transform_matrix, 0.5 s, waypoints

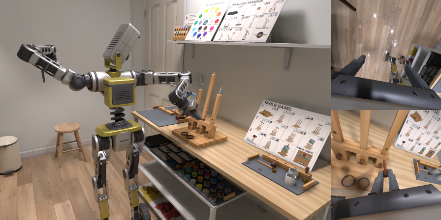R -396 -366 180, -16 -73 -66, -84 -25 48, 14. L 382 315 329, 0 0 -100, 0 -100 0, 110. Base. Camera -1373 487 612, 81 -51 -29, -53 -85 3
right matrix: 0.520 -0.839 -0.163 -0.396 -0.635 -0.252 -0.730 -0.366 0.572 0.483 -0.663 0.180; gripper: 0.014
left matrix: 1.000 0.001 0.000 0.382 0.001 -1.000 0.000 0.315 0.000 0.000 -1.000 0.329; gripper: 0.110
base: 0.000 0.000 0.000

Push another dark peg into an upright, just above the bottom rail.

right matrix: 0.520 -0.839 -0.162 -0.397 -0.635 -0.252 -0.730 -0.366 0.572 0.482 -0.664 0.180; gripper: 0.000
left matrix: 1.000 0.001 0.001 0.382 0.001 -1.000 0.000 0.315 0.001 0.000 -1.000 0.329
base: 0.105 0.000 0.000
